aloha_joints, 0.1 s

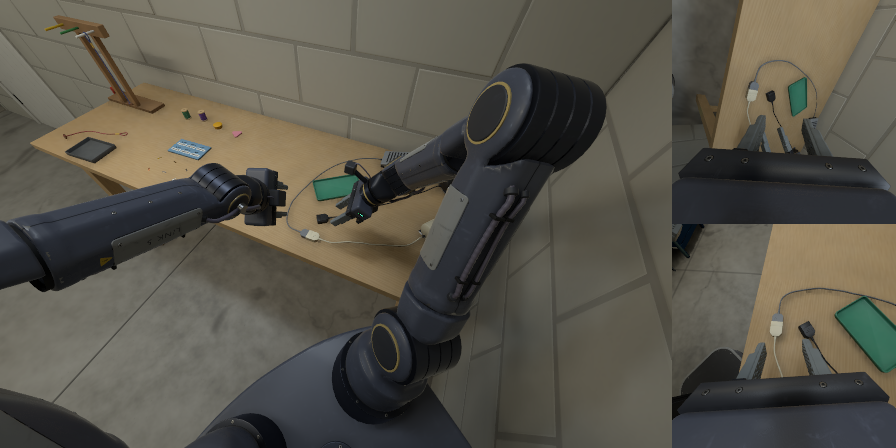R joints 13 15 -19 119 47 38 63, 431 -283 120, 45 46 -77, 71 -70 0, 51. L joints -29 33 17 100 140 -25 122, 458 -142 228, 41 -50 -76, 64 -44 63, 52. Torso joints 485. Camera 36 -39 690, 51 -31 -80, -51 -86 0
[-0.509, 0.583, 0.297, 1.754, 2.446, -0.442, 2.125, 0.47, 0.223, 0.256, -0.332, 2.077, 0.820, 0.657, 1.105, 0.47, 0.485]

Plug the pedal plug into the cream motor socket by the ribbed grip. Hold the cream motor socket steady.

[-0.509, 0.583, 0.297, 1.753, 2.446, -0.442, 2.125, 0.47, 0.217, 0.233, -0.349, 2.063, 0.778, 0.690, 1.143, 0.47, 0.485]
